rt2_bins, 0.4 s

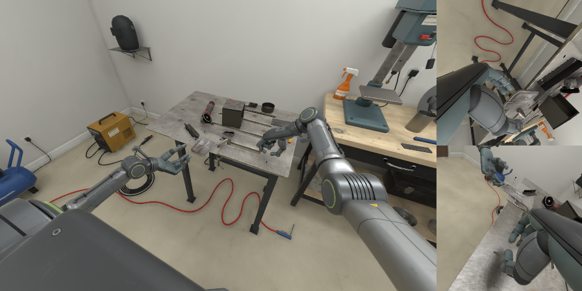R 741 76 940, -11 4 -99, -4 100 5, 6, tips 21 38 128, 21 74 129, 7 52 89, -12 48 79, -25 47 71. L 582 444 937, 89 -43 14, -16 -3 99, 69, tips 18 -12 148, 28 -99 149, 7 -99 149, -12 -48 79, -25 -47 71. Head 26 42. Camera 131 41 1511, 66 33 -67, 44 -90 0

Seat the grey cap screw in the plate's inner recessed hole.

0 128 128 128 128 128 128 241 128 128 128 128 128 128 128 128 128 128 128 128 128 128 128 128 127 124 118 126 132 100 128 128 128 128 128 128 128 128 128 128 128 128 128 128 128 128 128
